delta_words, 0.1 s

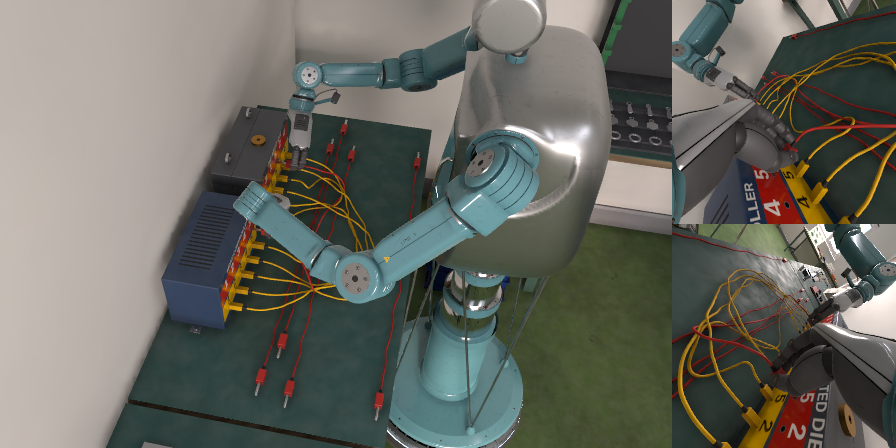R -68 1168 1292, -19 98 0, -3 0 -100, 9, tips 16 34 124, 24 58 125, 7 59 125. L -114 1167 1056, -18 98 7, -39 0 -92, 9, tips 15 -34 124, 24 -58 125, 6 -59 125. Base. Camera 2048, 2 73 68, 100 -3 0

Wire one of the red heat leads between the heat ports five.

R left 4 away 1 tipaway 0 close 9t500513496i499496499m499493497 L left 4 away 2 tipaway 0 close 9t500488496i499505498m500508497 B500500500
